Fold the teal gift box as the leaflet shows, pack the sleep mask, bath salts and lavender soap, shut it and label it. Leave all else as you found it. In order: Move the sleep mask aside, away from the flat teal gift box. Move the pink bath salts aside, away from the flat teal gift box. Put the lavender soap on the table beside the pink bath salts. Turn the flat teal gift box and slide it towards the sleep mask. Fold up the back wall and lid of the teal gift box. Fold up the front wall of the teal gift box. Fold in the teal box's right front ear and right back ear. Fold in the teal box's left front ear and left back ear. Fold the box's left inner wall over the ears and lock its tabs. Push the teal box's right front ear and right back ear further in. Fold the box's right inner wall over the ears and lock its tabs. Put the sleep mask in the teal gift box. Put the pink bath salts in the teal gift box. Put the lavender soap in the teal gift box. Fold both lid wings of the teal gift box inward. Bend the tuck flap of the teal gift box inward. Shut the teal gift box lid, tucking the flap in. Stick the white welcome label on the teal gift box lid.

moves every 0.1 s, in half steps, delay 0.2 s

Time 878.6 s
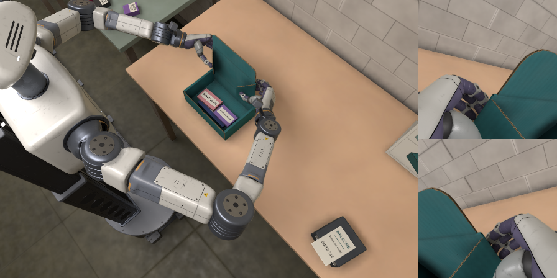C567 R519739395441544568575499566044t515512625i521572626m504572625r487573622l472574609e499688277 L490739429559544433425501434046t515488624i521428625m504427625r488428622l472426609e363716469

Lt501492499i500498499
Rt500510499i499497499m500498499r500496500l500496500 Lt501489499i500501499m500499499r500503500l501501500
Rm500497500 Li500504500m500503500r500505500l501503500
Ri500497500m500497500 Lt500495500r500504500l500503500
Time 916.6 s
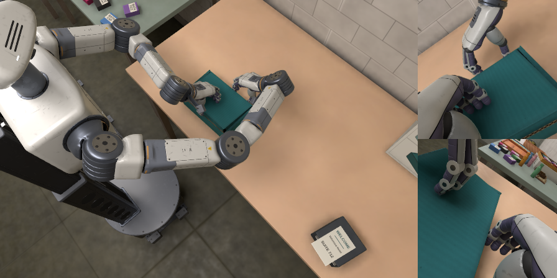C567 R513769406480598500431486571055t515512624i521582625m504582625r487583622l473585610e499708326 L481756388504599489428495431063t515492624i521415625m504413625r487414622l473413609e409715440

L500514500494500504500m500503501
L500512500496500504500
L500508500
L500506500
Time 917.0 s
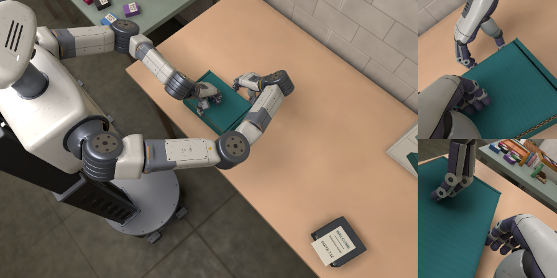C567 R513769406480598500431486571055t515512624i521582625m504582625r487583622l473585610e499708326 L481758388497599483429486431062t515492624i521415625m504415625r487414622l473413610e408716440

hold
Lm500500501
Lm500499501
hold
Rt500512500i500488500m500488500r500488500l500489500 L500504500t500494500i500506500m500505500r500505500l500504500
L500502500500500500500
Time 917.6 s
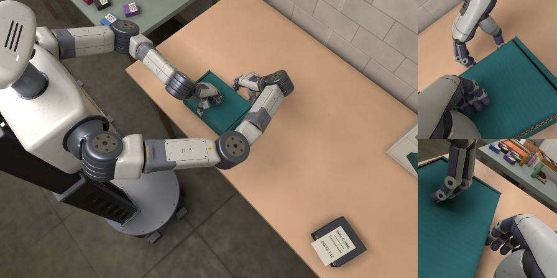C567 R513769406480598500431486571055t515512625i521582625m504582625r487583622l473585610e499708326 L481759388497598482429485431061t515492624i521415625m504416625r487414622l473413610e408716440

R502498502t500503500i500496500m500496500r500494500l500494499 L500496500502500498500i500506500r500505500
R506494504t501510498i500495499m500498499r500496500l500496500 L498488500t499496500i500505500m500505500r500505500l500503499
R510484505t500503500i500497500m500497500 L498482500504500496500t499496500i500505500m500505500r500505500l500503500
R518474507502504500500t501511498i500494499m500496499 L500478500506500494500t500496500i500504500m500505500r500505500l500504500
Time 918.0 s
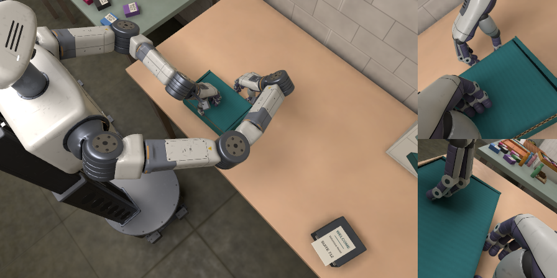C567 R514768406480598500431486571037t515520625i521573625m504573625r487573622l473575609e499708326 L481758388497599483429486431050t516486624i521421625m504421625r487419622l473417610e408716440

R530464498504510498500t499499501i500500501m500498501 L500474500508500492500t500496500i500504500m500504500r500505500l500505500
R545456477506520496500t500510497i500495499m500498499 L500464502509502489500t500496500i500504500m500504500r500505500e509478510
R555448451508530494500t499496501i500501501m500500501 L498460506511510487500t500496500i500504500m500504500r500505500l499504500
R566442428512540493500i500502500 L497458516511520485500t500496500i500504500m500504500r500505500l499505500
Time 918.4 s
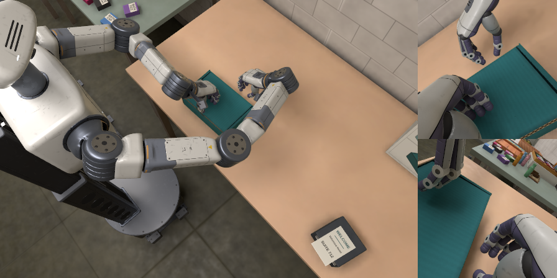C567 R518763407481598502434486574026t515528624i521568625m504569625r487570622l473572610e500706326 L481754388501599487428492431039t515482624i521427625m504427625r487426622l473423609e408715440

R567440414514546493500 L494466528511534483500t500496500i500504500m500504500r500505500l500505500
R563446408516548493500 L490476539509546483500t500496500i500504500m500504500r500505500l500505500
R550458403514544493500 L489484545507552486500t500496500i500504500m500504500r500505500l500505500
R538470394512540493500 L487486547505556486500t500496500i500504500m500504500r500505500l500505500e428472578
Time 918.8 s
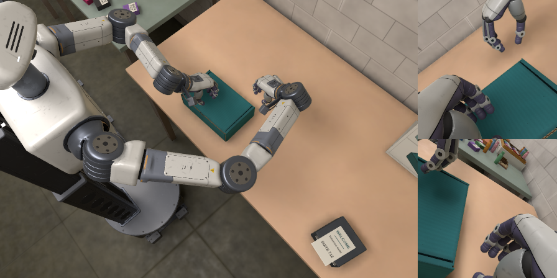C567 R532751391489598516459481589029t515525624i521569625m504569626r487570622l473572610e502701299 L480746393511599494415507447028t515476624i521433625m504433625r487433622l473429609e404709450

R525482384512538495500 L487488545505556486500t500496500i500504500m500504500r500505500l500505500e424468575
R515492377512538495500 L487488545507556486500t500496500i500504500m500504500r500505500l500505500
R511496373510536495500 L487488545507556486500t500495500i500504500m500504500r500505500l500505500
R508498371510536495500 L489488547507556486500t500495500i500504500m500504500r500506500l500505500
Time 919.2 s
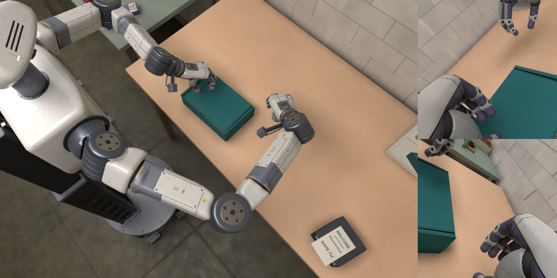C567 R538746372498597525480475595029t514525625i521569625m504569626r487570622l473572610e497697279 L478744401518598493404516478020t515472624i521437625m504437625r487439622l472435609e393705461

R509498375510536497500 L487488545505556486500t500495500i500504500m500505500r500506500l500505500
R511498373512536497500 L489488547505558486500t500495500i500504500m500505500r500506500l500505500
R509496375512536497500 L489486545505554488500t500495500i500504500m500505500l500505500e460424532
R509498373510536495500 L492488539505544488500t500495500i500504500m500505500l500505500e475420523
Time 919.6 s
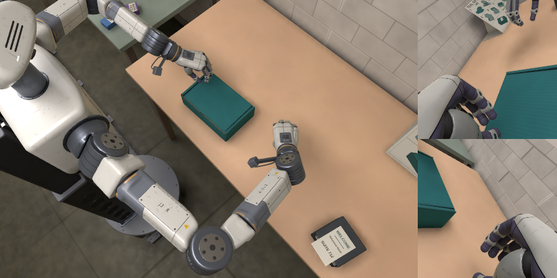C567 R541746348507595531504469595029t515525625i521569625m504569626r487570622l473572610e486685257 L476741409524597490405525517009t515466624i521442625m504443625r487446622l472441609e379698472

R511498373510536495500 L496490528503532490500t500495500i500505500m500504500e485436515
R513498373510536495500 L499494516502518494500t500495500i500504500
R513496373512538497500 L500498508500508498500t500496499i500502500
R511496375512536497500e446476467 Lt501484494i499509497m500505498
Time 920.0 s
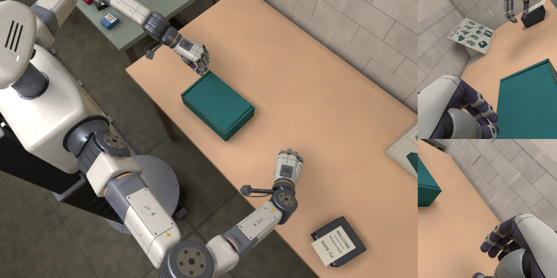C567 R543745323518592534525462589029t515525625i521569625m504569626r487570622l473572610e476667246 L474739416528595486415531542000t516460625i521447626m504449625r487449622l472447609e373684477

R509496373512536495500e448486469 Lt503472486i499516493m500508496
R509498375510536495500e448492471 Lt504469483i498518491m501509495
R509498377510536497500 Lt503479490i496513494m501505497
R511498377510536497500 L500500500t501496498i495503498m500502499
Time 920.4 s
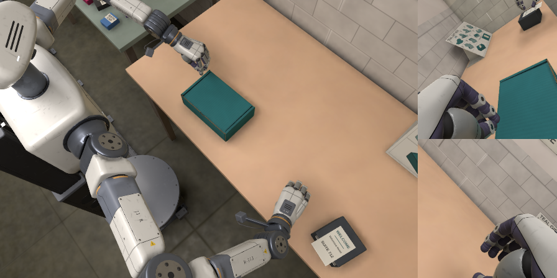C567 R546744298530589536545454577029t515525625i521569625m504569626r487570622l473572610e466661240 L474739417528595485416531544000t515451622i525451625m504452624r487449622l473447609e373682477

R511498375510536495500 Lt500505501i499500500m499500500
R509498375510538495500 Lt500509502i501499501m500500501
R509498379510536495500 Lt500509502i501498501
R509496385510534495500 Lt499509502m500499501
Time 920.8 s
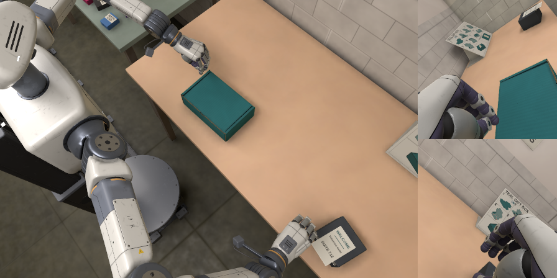C567 R548743273540585533561448560029t515525625i521569625m504569626r487570622l473572610e457661235 L474739417528595485416531544000t514447619i522451625m503451624r487449622l473447609e373682477

R508498401508528498500 Li501497501
R506498428506522498500 Lt498508502
R504500458504514498500 Lt498508501
Li501497501
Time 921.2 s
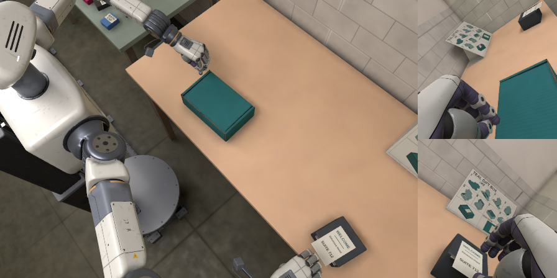C567 R550743252549583529571444543029t515525625i521569625m504569626r487570622l473572610e453662233 L474739417528595485416531544000t514450619i523451625m504452624r487449622l473447609e373682477

R502500496 Lt497508502i502496502m499497502
Lt497508502
hold
hold
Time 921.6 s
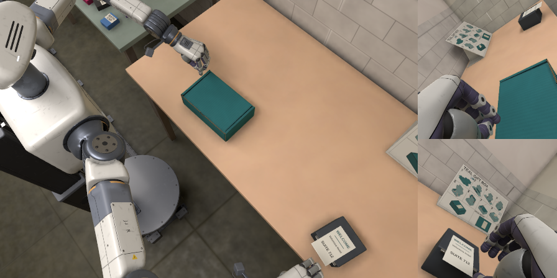C567 R551742248551582528572442539029t515525625i521569625m504569626r487570622l473572610e452663233 L474739417528595485416531544000t515452618i525448626m503453624r487449622l473447609e373682477

R500510502502500496500 Lt498496498i499504498m500501499
R504520504507500490500 Lt501482491i497512495m501506496
R508538506513500477500e516556501 Lt503471483i496518491m501509494
R512548507516500471500e533572508 Lt498512503i499496502m501500500e500498500
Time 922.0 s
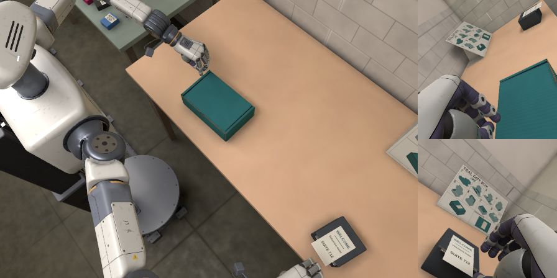C567 R551744248552581528571441538029t515525625i521569625m504569626r487570622l473572610e452663233 L474739417528595485416531544000t512456619i524450625m503450626r487449622l473447609e373682477

R512544507514500473500e543562516 Lt498515505e500498500
R510528505511500479500e550532525 Lt500515504i505494502
R508516504507500486500e574506540 Lt501507503i502498501e500502500
R506520504505500486500e595502556 Lt502503501
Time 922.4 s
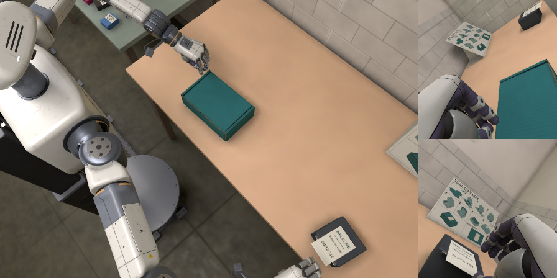C567 R553751250565567536559426532029t515525625i521569625m504569626r487570622l473572610e458675234 L474739417528595485416531544000t510461620i522448626m503449626r487449622l473447609e373682477

R504526504505500488500e592518561 Lt503503502i500499500
R506530504507500486500e578540562 Lt502501501i499500500
R516534505511502481500 Lt502500501i499501500
R523540511513502477500 Lt501498501
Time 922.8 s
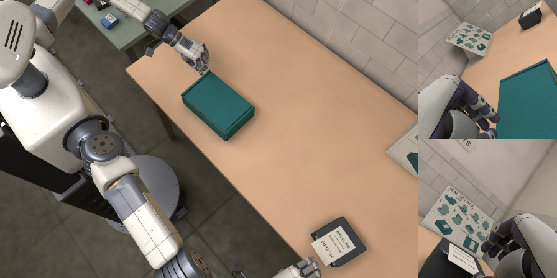C567 R555754251571559539552419529029t515525625i521569625m504569626r487570622l473572610e474677244 L474739417528595485416531544003t512467622i523449626m503449626r487449622l473447609e373682477

R527538518511500479500e538596564 Lt501498501i499501500
R531530522507500486500e510576535 Lt501498501
R531518518505502490500e499550520 Lt501497501
R529510516e499534510 Lt501496500
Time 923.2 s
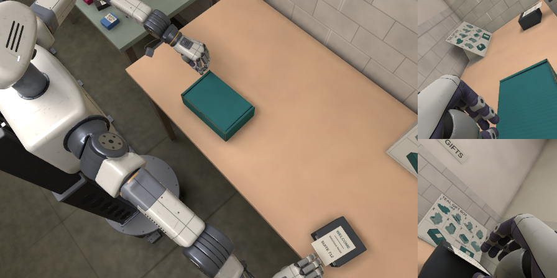C567 R559761253578546543540411522029t515525625i521569625m504569626r487570622l473572610e485693258 L474739417528595485416531544001t513465624i522449626m503449626r487449622l473447609e373682477

R527504514 Lt501495500i500499500m501500499
R525500513500500500500 Lt501495500
R519500509 Li500499500
R512500505 Lt501495499i500501500m500501500
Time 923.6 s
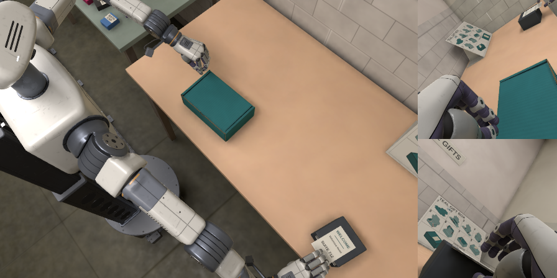C567 R565763257579543543537410520029t515525625i521569625m504569626r487570622l473572610e485701261 L474739417528595485416531544000t514462624i521451625m504449625r487449622l473447609e373682477

R506500502
hold
hold
hold
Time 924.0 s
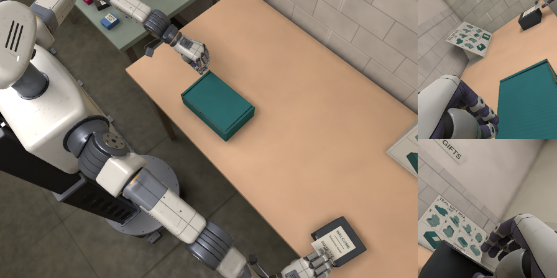C567 R567763258579543543537410520029t515525625i521569625m504569626r487570622l473572610e486702262 L474739417528595485416531544000t514460624i521450626m504450625r487449622l473447609e373682477

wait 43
Rt500502500m500498499r500498500
Rt500506500i500496500m500494499r500494500l499496500
hold
Rt500505500i500496500m500495500r500494500l500495499
Rt500504500i500496500m500496500r500494500l500494500
Rt500505500i500496500m500496500r500494500l500494500
Rt500505500i500496500m500496500r500494499l500495500
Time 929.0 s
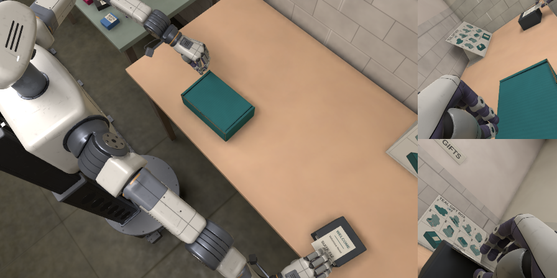C567 R567763258579543543537410520019t515531625i521566625m504563625r487564622l472568609e486702262 L474739417528595485416531544000t514460624i521450626m504450625r487449622l473447609e373682477

Rt500505500i500496500m500496500r500494499l500494500
Rt500505500i500496500m500496500r500494500l500494500
Rt500505500i500495500m500496500r500495500l500494500
Rt500505500i500495500m500496500l500495500
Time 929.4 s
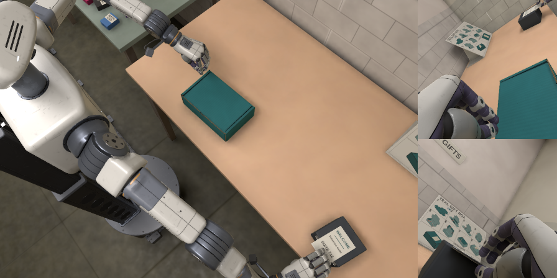C567 R567763258579543543537410520008t515536625i521561625m504558625r487556621l472560609e486702262 L474739417528595485416531544000t514460624i521450626m504450625r487449622l473447609e373682477

Rt500501500i500495500m500495500r500499500
Ri500495500
Rt500504499i500499500m500500499l500498500
Rt501514495i500497498m500499498r501498499
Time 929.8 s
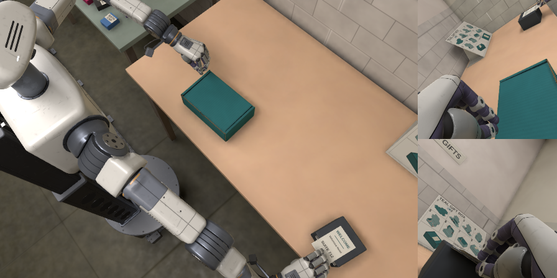C567 R567762257579543543537410520000t515539625i521555625m504554626r487552622l472554610e485702261 L474739417528595485416531544000t514460624i521450626m504450625r487449622l473447609e373682477

Rt502521492i500493497m500497498r501497499
Rt503523490i499490495m500494497r501496498
hold
Rt502520491
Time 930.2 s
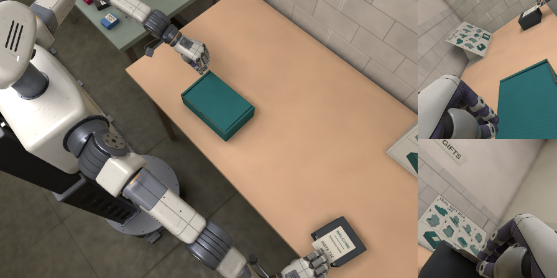C567 R567762257580542543537409521000t515542624i521554625m504554625r487553622l472552610e485702261 L474739417528595485416531544000t514460624i521450626m504450625r487449622l473447609e373682477

Ri500490496
hold
hold
hold
hold
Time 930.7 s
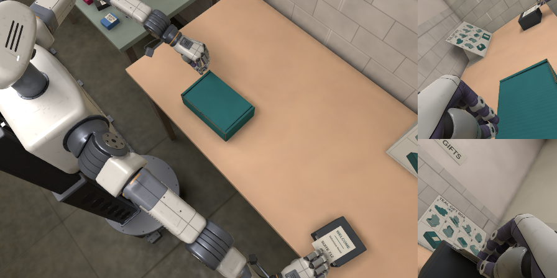C567 R567762258580542543537409521000t515543624i521554625m504554625r487552622l472552610e486702262 L474739417528595485416531544000t514460624i521450626m504450625r487449622l473447609e373682477

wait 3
R500498500e496496492
R498494500e495488488
R496486498e495478482
R492476496e495468476
R486464493e488452467
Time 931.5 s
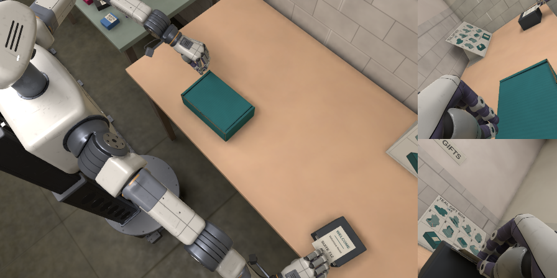C567 R567762258580542543537409521000t515543624i521553625m504554625r487552622l472552610e485701260 L474739417528595485416531544000t514460624i521450626m504450625r487449622l473447609e373682477

R483454489t502518492i499489495m501493497
R481444489
R479436489
R481428489
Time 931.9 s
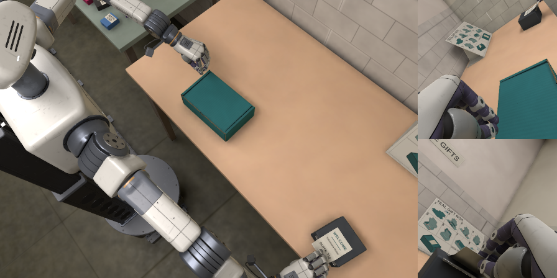C567 R565755256580543543537410520000t515544623i521554625m505554625r488549620l472552610e482689253 L474739417528595485416531544000t514460624i521450626m504450625r487449622l473447609e373682477

R483422491
R490430495
R494448496t502517493
R498470498
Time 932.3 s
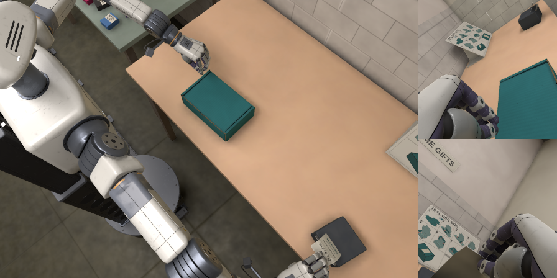C567 R562742254580543543537410520000t515544623i522554625m505554625r488548620l472552610e477678247 L474739417528595485416531544000t514460624i521450626m504450625r487449622l473447609e373682477

R500486500
hold
hold
hold
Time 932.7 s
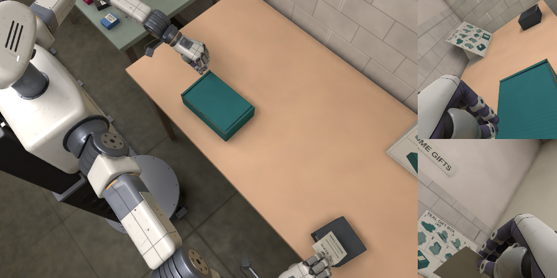C567 R561735254579543543537410520000t515544624i522554625m505554625r488548620l472552610e474671244 L474739417528595485416531544000t514460624i521450626m504450625r487449622l473447609e373682477

hold
hold
hold
hold
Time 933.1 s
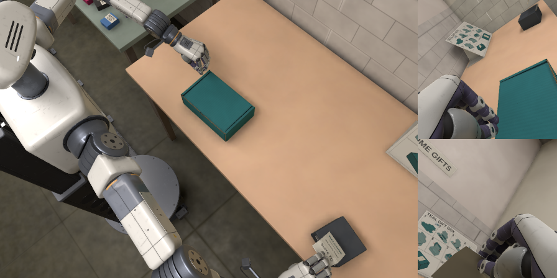C567 R561735254579543543537410520000t515544624i522554625m505554625r488548620l472552610e474671244 L474739417528595485416531544000t514460624i521450626m504450625r487449622l473447609e373682477

hold
hold
hold
hold
Rm500492496
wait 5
Rt502516493
hold
hold
